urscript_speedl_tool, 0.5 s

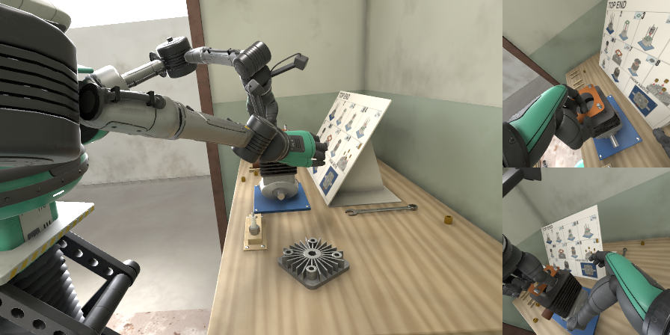R 74 177 658, -13 47 88, 99 0 14, 96, tips 15 -22 118, 21 115 119, 4 115 120, -12 116 117, -28 113 96. L 49 157 745, 14 99 2, -3 3 -100, 3, tips 18 -34 106, 19 -57 108, 6 -45 62, -10 -43 56, -22 -42 51. Base. Camera 347, -3 30 95, 100 9 0

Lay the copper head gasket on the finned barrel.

speedl(in_tool([0.000, 0.000, 0.000, 0.00, 0.00, 0.00]), a=5) # right
rq_move(0) # right
set_thumb([0.000, 0.000, 0.000]) # right
set_index([0.000, 0.000, 0.000]) # right
set_middle([0.000, 0.000, 0.000]) # right
set_ring([0.000, 0.000, 0.000]) # right
set_little([0.000, 0.000, 0.000]) # right
speedl(in_tool([-0.001, 0.000, 0.015, 0.00, 0.00, 0.00]), a=5) # left
rq_move(255) # left
set_thumb([0.000, 0.000, 0.000]) # left
set_index([0.000, 0.000, 0.000]) # left
set_middle([0.000, 0.000, 0.000]) # left
set_ring([0.000, 0.000, 0.000]) # left
set_little([0.000, 0.000, 0.000]) # left
set_base([0.000, 0.000, 0.000])
